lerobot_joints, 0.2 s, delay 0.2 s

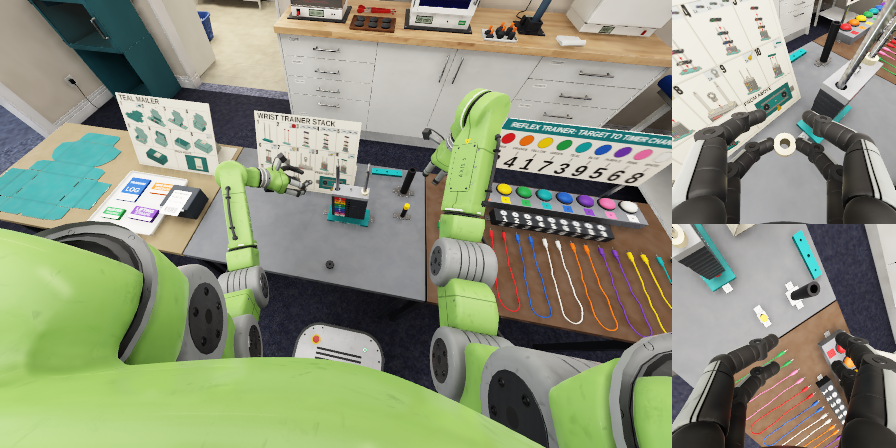R joints -1 14 60 50 126 140 156, 634 -192 275, 26 0 -96, 84 -49 23, 63, tips 18 -13 146, 18 66 147, -18 66 147, -18 -13 147. L joints 25 -7 44 71 80 -103 60, 600 235 180, 57 -55 -61, -69 -72 0, 39, tips 18 27 147, 18 -28 147, -18 -17 145, -18 20 146. Torso joints 726. Base. Camera 100 14 796, 49 10 -87, 19 -98 0
{"right_j1.pos": -0.5, "right_j2.pos": 14.0, "right_j3.pos": 60.0, "right_j4.pos": 50.2, "right_j5.pos": 126.3, "right_j6.pos": 139.5, "right_j7.pos": 156.0, "right_grip.pos": 50, "right_thumb_x.pos": 18.4, "right_thumb_y.pos": -13.1, "right_thumb_z.pos": 146.5, "right_index_x.pos": 18.4, "right_index_y.pos": 65.8, "right_index_z.pos": 146.8, "right_middle_x.pos": -18.4, "right_middle_y.pos": 65.9, "right_middle_z.pos": 146.6, "right_ring_x.pos": -18.4, "right_ring_y.pos": -13.0, "right_ring_z.pos": 146.7, "left_j1.pos": 24.9, "left_j2.pos": -6.7, "left_j3.pos": 44.4, "left_j4.pos": 70.6, "left_j5.pos": 79.9, "left_j6.pos": -103.0, "left_j7.pos": 59.7, "left_grip.pos": 31, "left_thumb_x.pos": 18.4, "left_thumb_y.pos": 27.4, "left_thumb_z.pos": 146.7, "left_index_x.pos": 18.4, "left_index_y.pos": -27.7, "left_index_z.pos": 146.7, "left_middle_x.pos": -18.4, "left_middle_y.pos": -16.9, "left_middle_z.pos": 145.1, "left_ring_x.pos": -18.4, "left_ring_y.pos": 19.9, "left_ring_z.pos": 146.4, "t1.pos": 726.3, "forward.pos": 0.0, "left.pos": 0.0, "turn_left.pos": 0.0}

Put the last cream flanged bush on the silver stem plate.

{"right_j1.pos": -0.5, "right_j2.pos": 14.0, "right_j3.pos": 59.9, "right_j4.pos": 50.2, "right_j5.pos": 126.5, "right_j6.pos": 139.4, "right_j7.pos": 156.0, "right_grip.pos": 50, "right_thumb_x.pos": 18.4, "right_thumb_y.pos": -13.1, "right_thumb_z.pos": 146.5, "right_index_x.pos": 18.4, "right_index_y.pos": 65.6, "right_index_z.pos": 146.8, "right_middle_x.pos": -18.4, "right_middle_y.pos": 65.8, "right_middle_z.pos": 146.6, "right_ring_x.pos": -18.4, "right_ring_y.pos": -12.9, "right_ring_z.pos": 146.8, "left_j1.pos": 14.3, "left_j2.pos": -17.7, "left_j3.pos": 59.8, "left_j4.pos": 84.7, "left_j5.pos": 65.8, "left_j6.pos": -103.0, "left_j7.pos": 88.0, "left_grip.pos": 31, "left_thumb_x.pos": 18.4, "left_thumb_y.pos": 27.4, "left_thumb_z.pos": 146.9, "left_index_x.pos": 18.4, "left_index_y.pos": -27.8, "left_index_z.pos": 146.7, "left_middle_x.pos": -18.4, "left_middle_y.pos": -3.2, "left_middle_z.pos": 139.8, "left_ring_x.pos": -18.4, "left_ring_y.pos": 5.1, "left_ring_z.pos": 140.9, "t1.pos": 726.3, "forward.pos": -0.1, "left.pos": 0.1, "turn_left.pos": 0.0}
